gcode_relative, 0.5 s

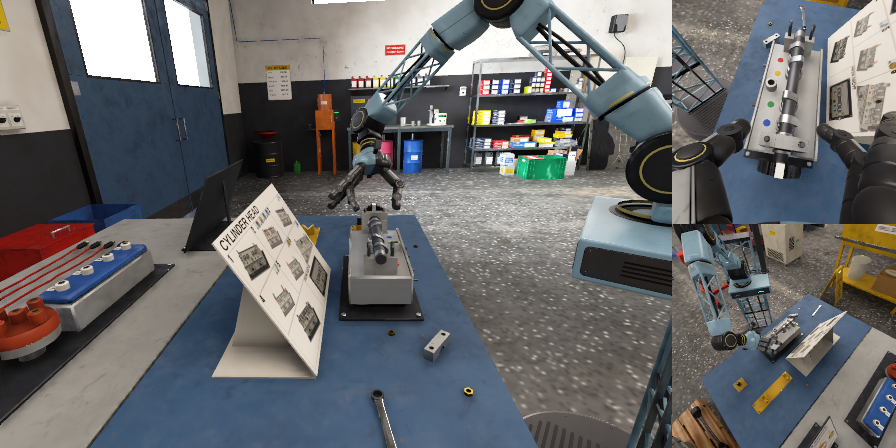R 658 141 192, -44 51 -74, 74 68 3, 91, tips 0 -58 176, 30 124 158, 0 56 178, -30 124 157. Base. Camera 150 944 465, 60 -73 -33, -78 -62 -3

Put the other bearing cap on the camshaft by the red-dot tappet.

G91 G1 X-65.0 Y55.6 Z27.7 A0.6 B0.5 C39.4 S90.6
M100 (index) 0.0 0.8 -1.0
